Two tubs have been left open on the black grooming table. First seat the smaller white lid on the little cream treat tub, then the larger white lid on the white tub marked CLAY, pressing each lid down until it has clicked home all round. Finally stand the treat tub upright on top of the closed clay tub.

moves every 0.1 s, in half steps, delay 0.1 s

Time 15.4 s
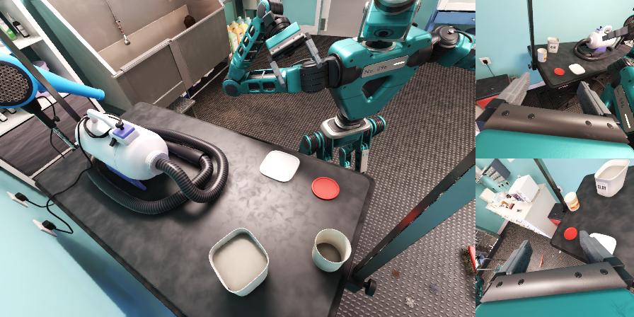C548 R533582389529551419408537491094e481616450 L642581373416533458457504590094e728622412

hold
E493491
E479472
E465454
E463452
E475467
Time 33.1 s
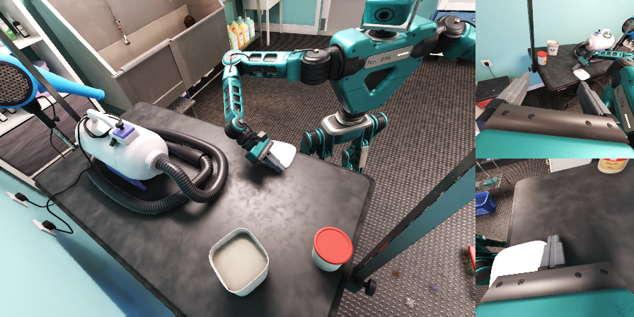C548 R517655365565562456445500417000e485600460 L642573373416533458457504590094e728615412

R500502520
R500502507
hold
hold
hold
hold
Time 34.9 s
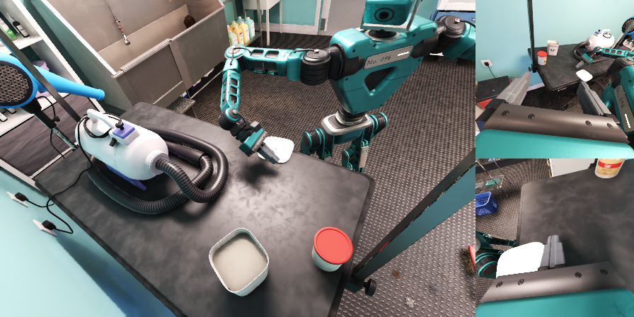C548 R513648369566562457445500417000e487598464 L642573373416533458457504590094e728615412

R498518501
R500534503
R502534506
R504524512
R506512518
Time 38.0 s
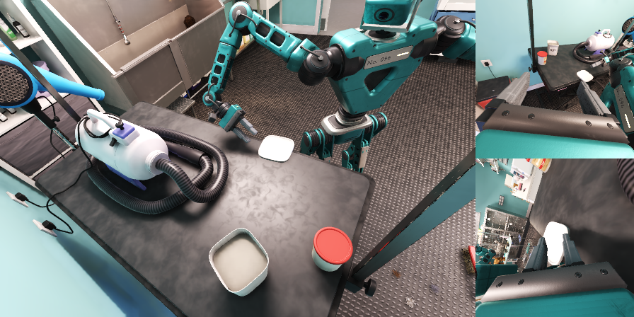C548 R494643397563545437433572484032e497565465 L642573373416533458457504590094e728615412

R510510530518522477500e504478485
R513512530518522477500e502480486
R517514530517522480500e501480482
R520516530517522480500e498480477
R524516529516522478500e494484475
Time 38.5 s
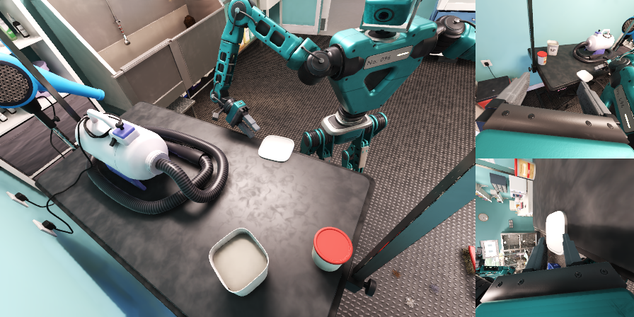C548 R498646406558543431449585510032e498559461 L642573373416533458457504590094e728615412

R530518530516522478500e491488472
R534522529517522480500e489492471
R536522528517522480500e487496472
R530518523512516483500e486502478
R522514516509510488500e489504486
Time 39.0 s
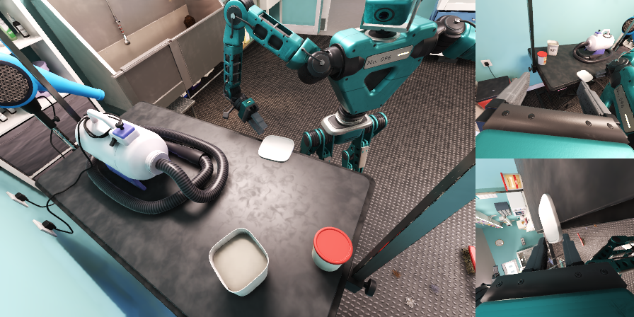C548 R506652414551543426471590533032e495556454 L642573373416533458457504590094e728615412

R510506507505506494500e494502492
R502502503e499500496
hold
hold
hold
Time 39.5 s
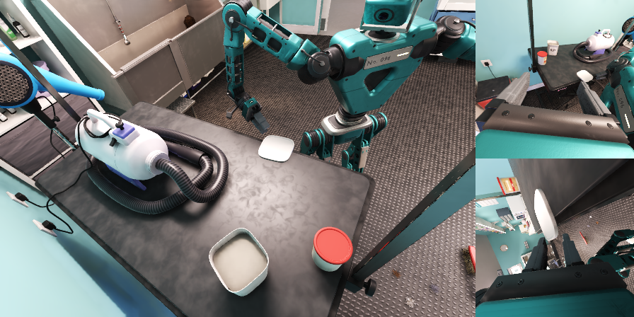C548 R508653416550544425476590537032e494557452 L642573373416533458457504590094e728615412

hold
R506506491e489504486
R511514482e480508473
R512514479e482510473
R511510482e487508480
R511510484e488506481
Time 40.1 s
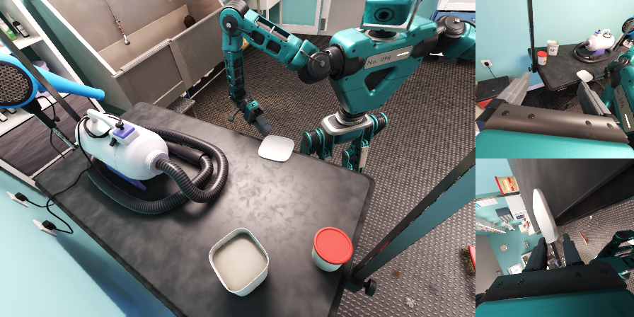C548 R510655412550544425476590536032e491558447 L642573373416533458457504590094e728615412

R511510484e490508483
R511510484e493508490
R509508486e495506496
hold
hold
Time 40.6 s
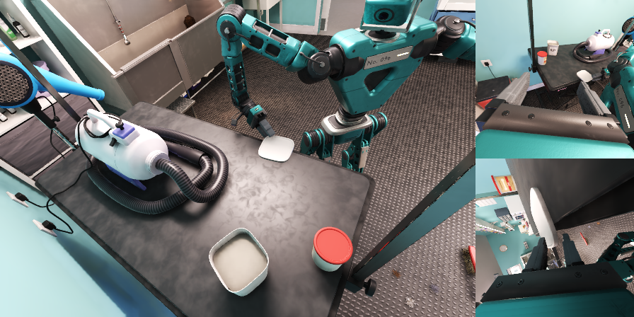C548 R513658408550544425476590536032e489560444 L642573373416533458457504590094e728615412

hold
R500500500500500500496
hold
hold
R500500500500500500496
hold
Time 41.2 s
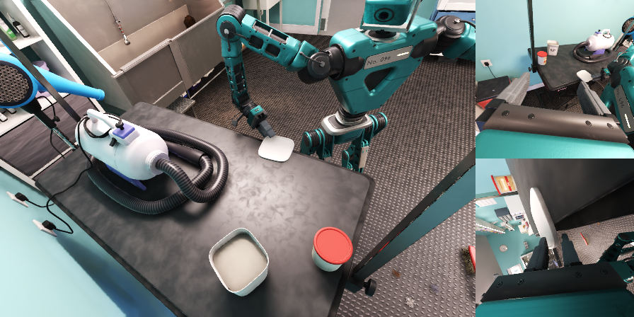C548 R513658408550544425476590536028e489561444 L642573373416533458457504590094e728615412

R500500500500500500496
hold
R500500500500500500496
hold
R500500500500500500496
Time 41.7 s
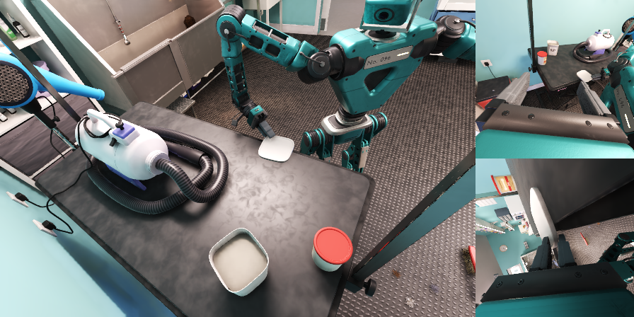C548 R513658408550544425476590536017e489561444 L642573373416533458457504590094e728615412

hold
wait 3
R500488500501500502506
R502474499e511474484
R500468497e509470468
R502468496500500500506e509472461
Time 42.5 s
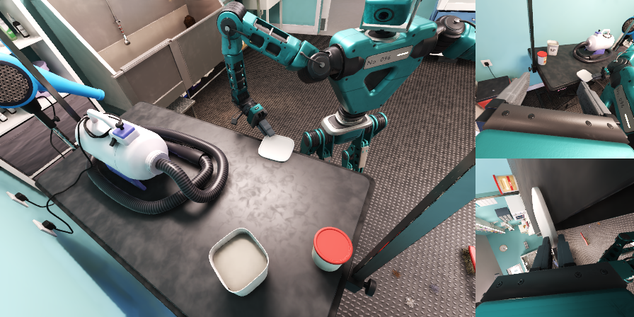C548 R513655408550544425476590536015e490558442 L642573373416533458457504590094e728615412

R504468495500500500506e510474460
R504468495500500500506e511476462
R504470492500500500506e510478463
R506470491499500498506e511478462
R505464494499500498506e516476458
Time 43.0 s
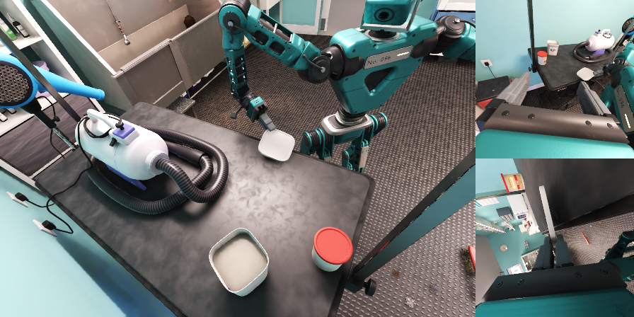C548 R514646406550544425475590537010e493550432 L642573373416533458457504590094e728615412

R501458492500500500506e523472453
R487454482500502500500e525472446
R469456468499504498500e523480438
R447462449497506500500e520490430
R434468435497506500500e516492448
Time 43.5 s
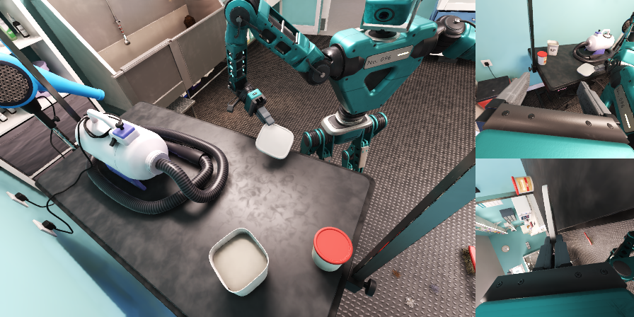C548 R511635402549544425476590537009e499543417 L642573373416533458457504590094e728615412

R429472428497506500500e516490475
R429472428497508500500e513490488
R431472427497510500500e512492489
R431474424498510501500
R433474423498510501500
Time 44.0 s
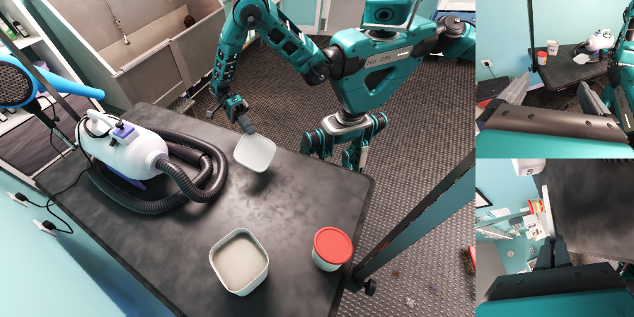C548 R493627382545542421479591537009e503541408 L642573373416533458457504590094e728615412

R436472421497510500500
R440472415497512500500
R443474413497512500500
R447474412497512500500
R449476411497514500500
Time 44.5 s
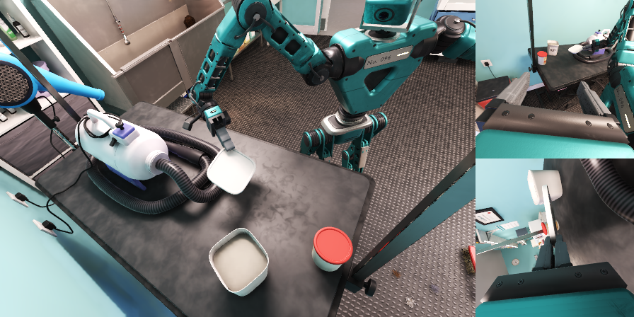C548 R476619359538541417482591537009e504541405 L642573373416533458457504590094e728615412

R455476409497516500500
R462476406497516500500
R472476402497516500500e506508471
R482480399497516500500e507506470
R495484399497518500500e500502493
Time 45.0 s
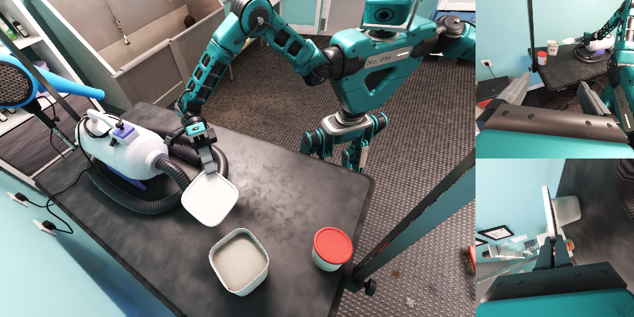C548 R466612333528538412488592536009e504544399 L642573373416533458457504590094e728615412

R509486401497518500500e490502517
R529490409497518500500e484502529
R548494417497518500500e479506536
R563500431496518501500e466516545
R571506445496516501500e453534547
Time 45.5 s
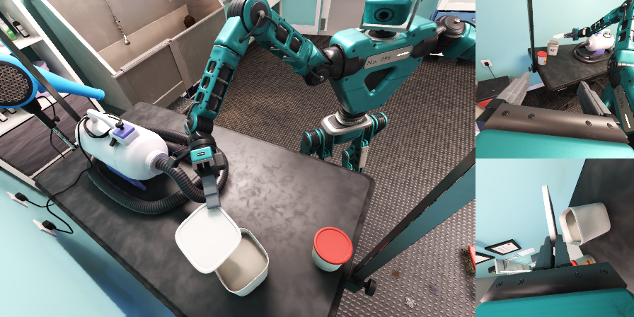C548 R472610307515536408494593535009e501545402 L642573373416533458457504590094e728615412

R561506462497510500500e458536534
R544504475499506498500e475526514
R525502486e490512503
hold
R501502502
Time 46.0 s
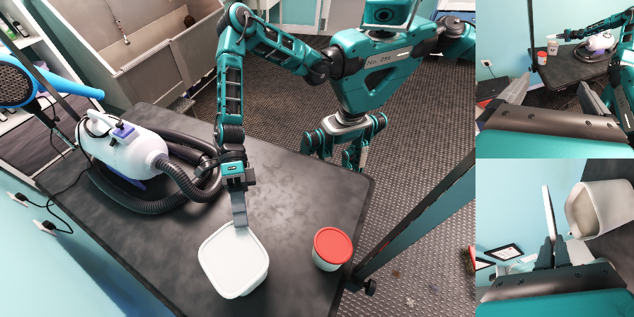C548 R486611296506534406498594534009e493552409 L642573373416533458457504590094e728615412

hold
hold
hold
R497516502500498500507
R495532504
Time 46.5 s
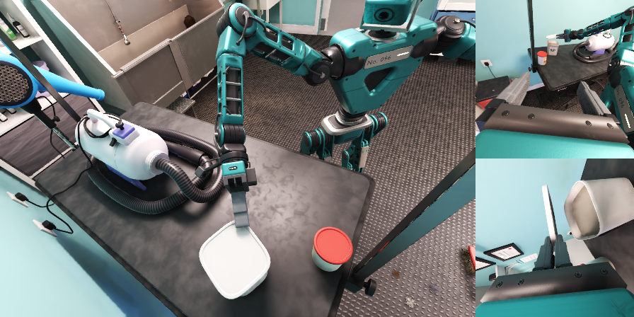C548 R486611297507534406498594533009e493552409 L642573373416533458457504590094e728615412

R497534502
R500526503
R501522504
R499522506
R498522507
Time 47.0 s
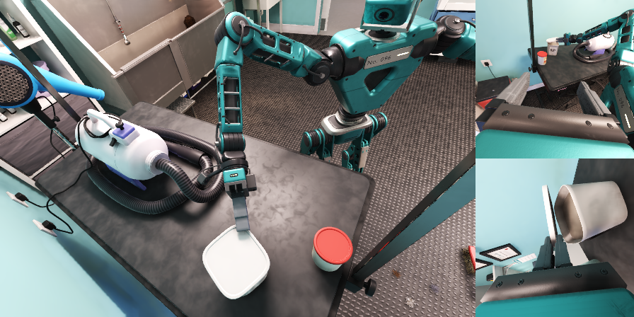C548 R486619298507534406497594533009e490556408 L642573373416533458457504590094e728615412

R499522508
R502520509503500500500
R502516509503500500507
R501512512503500500507
R501508514
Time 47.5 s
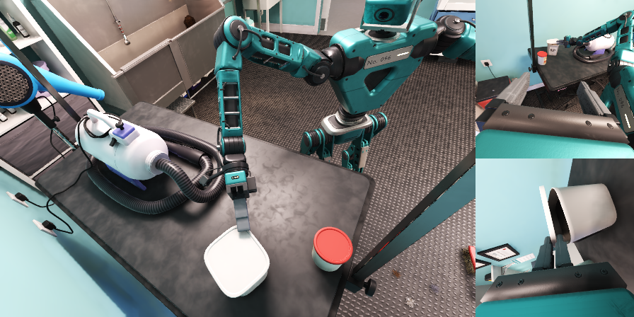C548 R485624300507533406497594533010e489558407 L642573373416533458457504590094e728615412

R500502513502500499507
R501500512
hold
R499500506501500502507
hold
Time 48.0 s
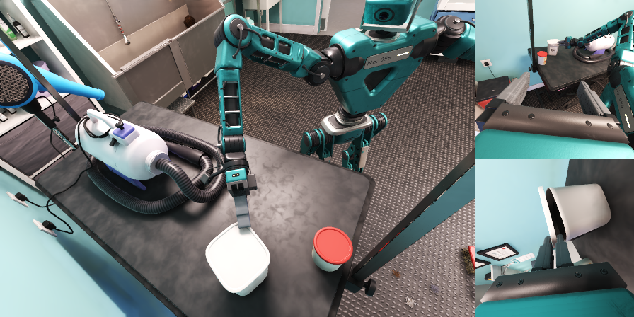C548 R486625302508534406497594534011e489557408 L642573373416533458457504590094e728615412

hold
R498498504
hold
hold
R500496503502502499511
R500494503
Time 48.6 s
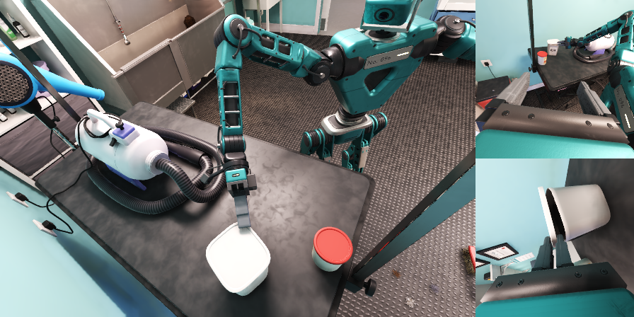C548 R486625302508534406497594534011e489557408 L642573373416533458457504590094e728615412

R500492503500500500500
R501492504
R503496508
R504500512
R504502515
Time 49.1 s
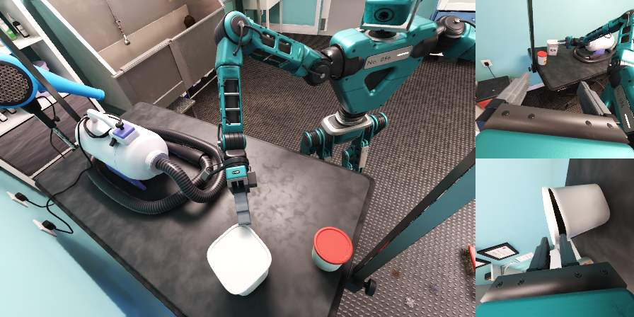C548 R486624304508534406497594534022e490556409 L642573373416533458457504590094e728615412

R504502515
R502500513
R502500513
hold
hold
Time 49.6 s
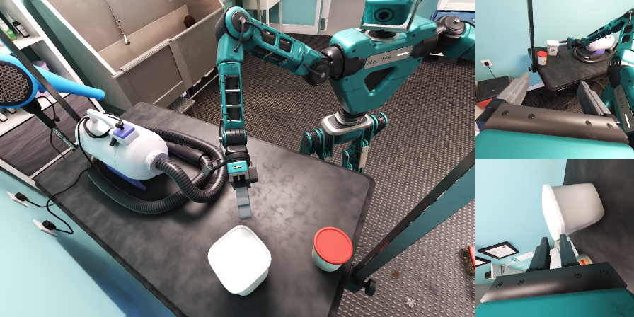C548 R487624308508534406497594534022e491554411 L642573373416533458457504590094e728615412

R500500500
hold
R500496500
R500478500
R499458498
R495456494503500508500
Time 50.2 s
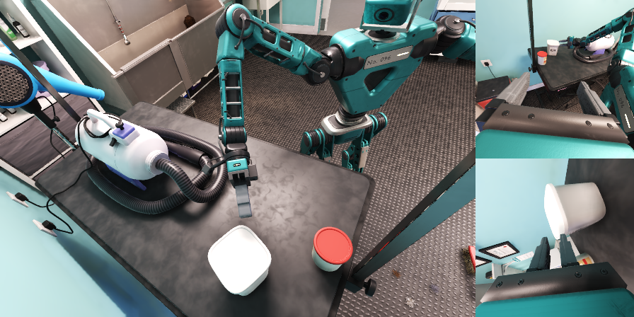C548 R487621308508534406497594534022e492552412 L642573373416533458457504590094e728615412

R489464486507502512478
R482478476512502519500
R477492470515502526500
R476498468517502530500e510496473
R479498468517502530500e505502476
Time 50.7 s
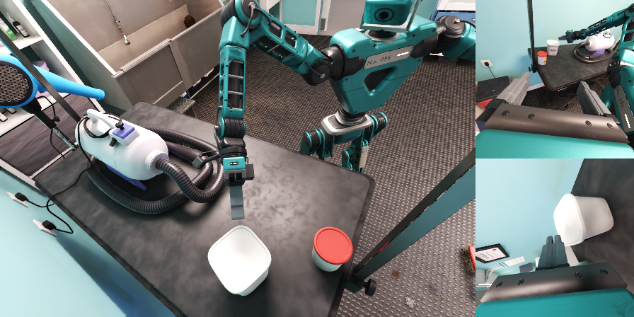C548 R483614302500544410481588543000e497547410 L642573373416533458457504590094e728615412

R482500469519502528500e493514480
R485504466520500527500e473534488
R488506467522500526500e476536481
R491508467522500526500
R499514468524498525500
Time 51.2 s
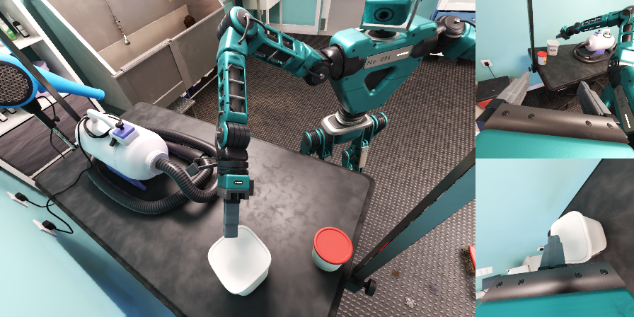C548 R478615293485558420460570559000e493553405 L642573373416533458457504590094e728615412

R503520470521496522500
R503518478518496517500
R504514485513498510500
R504508492506500505500
hold
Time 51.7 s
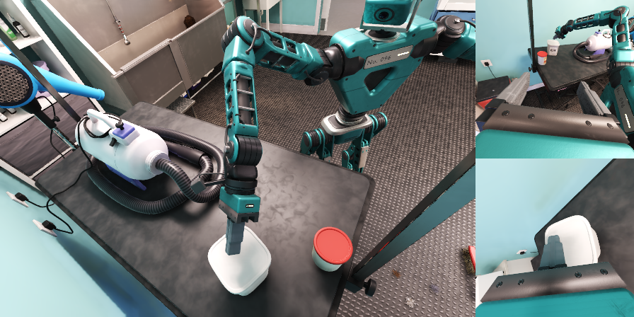C548 R479619286477568430448552568000e496555394 L642573373416533458457504590094e728615412

hold
hold
hold
R501514494
R500528490
R500528490
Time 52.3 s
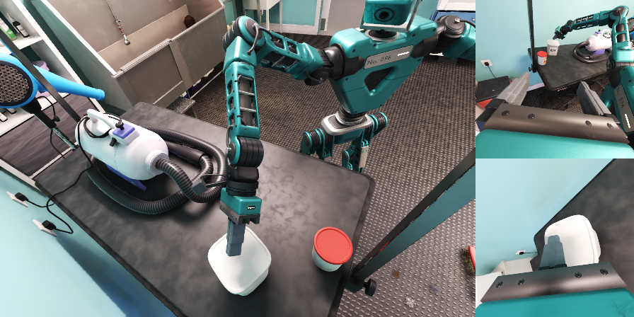C548 R479620286477568430448552568000e497555392 L642573373416533458457504590094e728615412

R499520496
R500512503
R500506507
R500502507
R502500506
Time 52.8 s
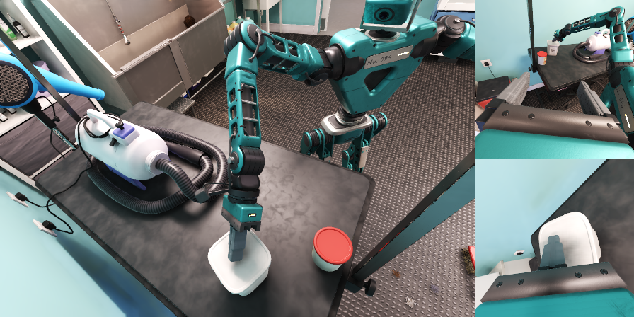C548 R479626285477568430448552568000e497556390 L642573373416533458457504590094e728615412

R500500500
R499500496
hold
hold
hold
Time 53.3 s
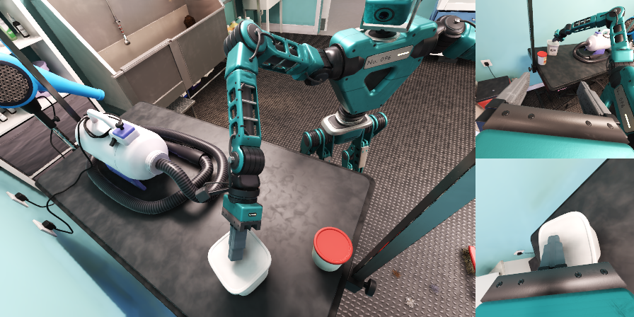C548 R479626285477568430448552568000e497556390 L642573373416533458457504590094e728615412

R500508500e505500494
R500514500e506500491
R500520500e504502489
R500526500e504504489
R500530500e503506488
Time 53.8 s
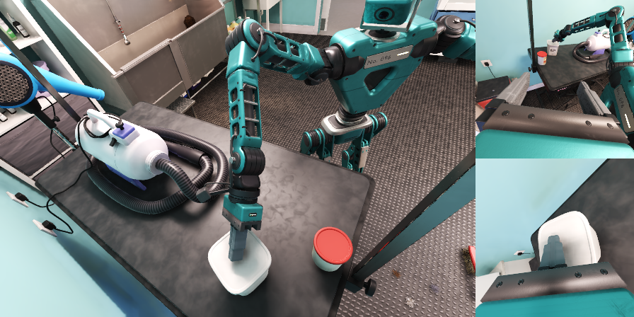C548 R479626285476567429448553567000e498556389 L642573374416533458457504590094e728615412

R500534500e503508488
R497536502e502508489
R495534504e497510492
R497524502e494508499
R497514502e492508503
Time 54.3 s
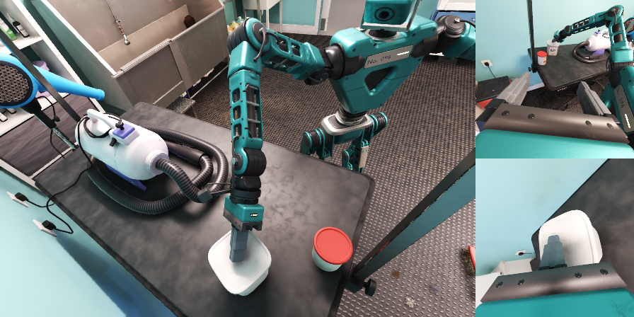C548 R480627285477566428448554566000e499555388 L642573374416533458457504590094e728615412

R497504502e494506505
R497498502504500499500e494504505
R497498502e495502504
Re498500501
hold
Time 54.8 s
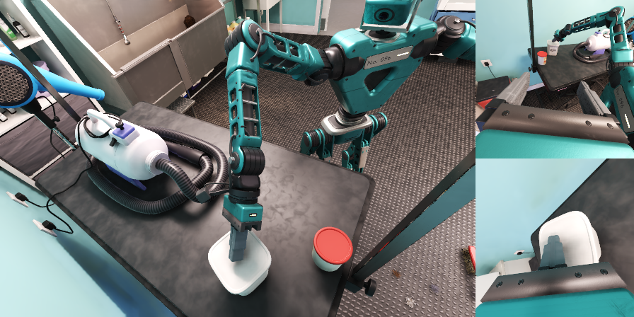C548 R480626285477568430448552568000e498556389 L642573373416533458457504590094e728615412

hold
R498510501
R498518501
R498526501
R500532500
R499540498
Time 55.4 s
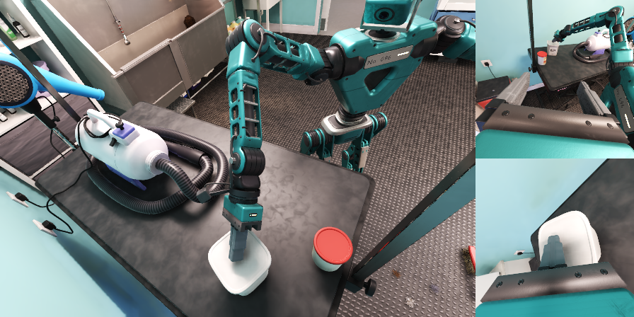C548 R480627285477567429448553567000e499556389 L642573374416533458457504590094e728615412

R497546502e507508482
R495548504e504508485
R495546504e499510488
R495534504e495512496
R495520504e491510504
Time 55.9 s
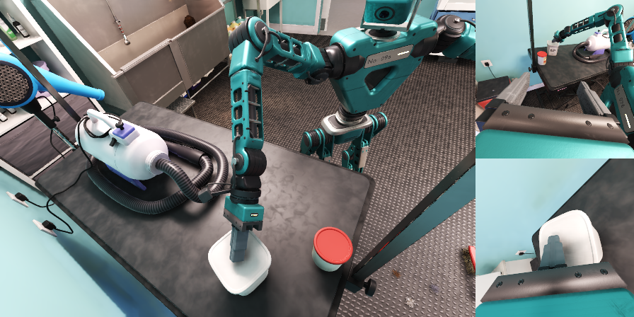C548 R480627285477565428447554566000e500555387 L642573374416533458457504590094e728615412

R495508504e488508507
R495498504e490506507
R497496502e494504505
Re497502502
hold
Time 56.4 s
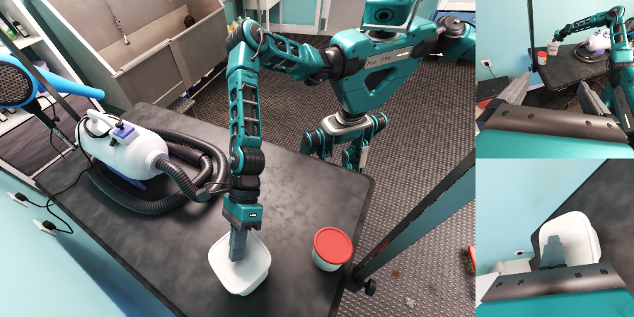C548 R480626285477568430448552568000e498556389 L642573373416533458457504590094e728615412

hold
R500478500
R502454499
R509444498501498502500
R517448500502494506500
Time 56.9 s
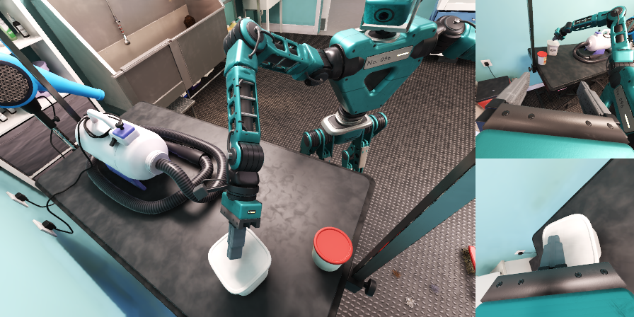C548 R479621285477568430448552568000e497555392 L642573373416533458457504590094e728615412

R536468501504486512500e516476505
R554490502506480518540
R562502503506476521540
R566506505506474521540e507490500
R565506507506474521540e492504503
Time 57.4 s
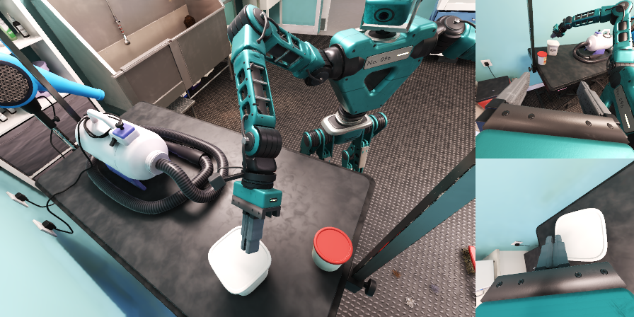C548 R491614286478568430433541561009e502549393 L642573373416533458457504590094e728615412

R565506507504474522540e497502502
R567508510503474520540e494506502
R568508511502474519540e497504502
R565508514502474519540e500502500
R565508514500474520540e493508498
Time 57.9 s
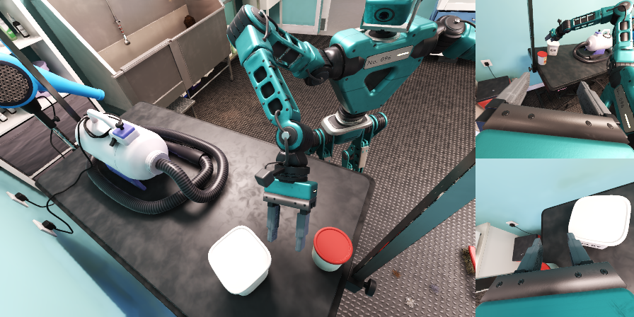C548 R509616288482566427413524543054e501550393 L642573373416533458457504590094e728615412

R566512515499472518500e493508498
R568514517499472518500e502500496
R567514520498472517500
R566514521499474516500
R549514519498480511500
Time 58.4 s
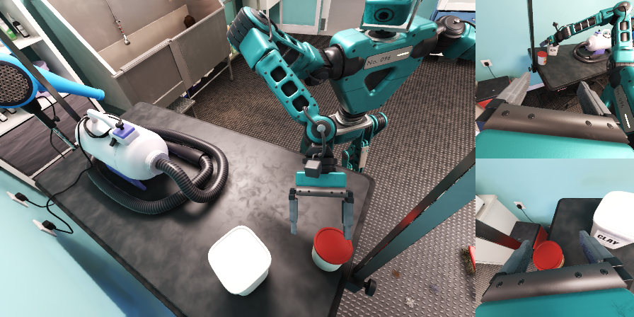C548 R530619294491562422401505515094e501550392 L642573373416533458457504590094e728615412

R534510512499484508500
R518504507
hold
R500500500
hold
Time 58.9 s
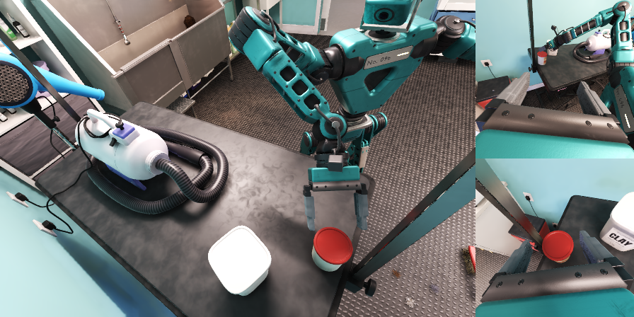C548 R536621296495562421400500506094e501550392 L642573373416533458457504590094e728615412

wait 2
R498518491
R497536482
R497542480
R498538484
R500534490
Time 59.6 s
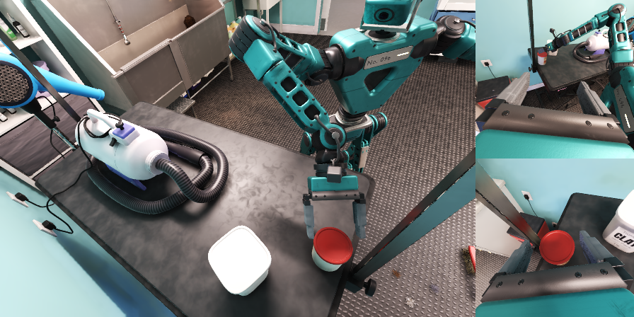C548 R536627293495562422400500506094e501554387 L642573373416533458457504590094e728615412

R500530493
R498526494
R499522496
R500514497
hold
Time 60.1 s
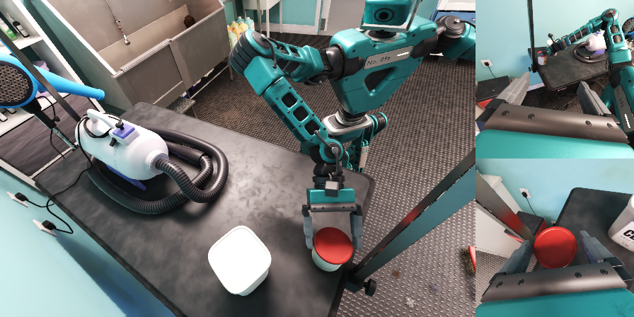C548 R535635291495562421400500506094e500560382 L642573373416533458457504590094e728615412

hold
R500498500500500500460
R500500500500500500460
R500500500500498500460
R500500500500500500460
